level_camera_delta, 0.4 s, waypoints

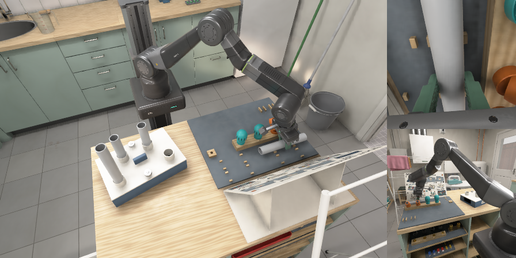R 341 774 598, 24 97 8, -33 0 95, 33. Base. Camera 800, -4 74 67, 100 5 0

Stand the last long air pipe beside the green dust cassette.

R478395496497500508486 B500500500
